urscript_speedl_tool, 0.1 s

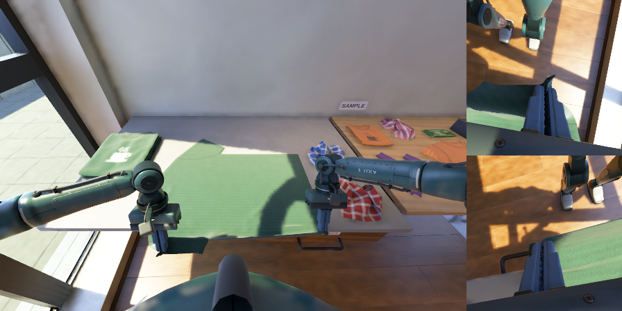R 291 556 283, 0 86 -50, -100 0 0, 2. L -193 501 201, 1 94 -35, -100 1 -1, 3. Base. Head 0 41. Camera 1420, 0 66 75, 100 0 0

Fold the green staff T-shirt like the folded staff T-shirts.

speedl(in_tool([-0.002, 0.000, -0.007, 0.00, 0.00, 0.00]), a=5) # right
rq_move(255) # right
speedl(in_tool([-0.021, 0.000, -0.029, 0.00, 0.00, 0.00]), a=5) # left
rq_move(255) # left
set_base([0.000, 0.000, 0.00])
set_head([0.00, 0.00])
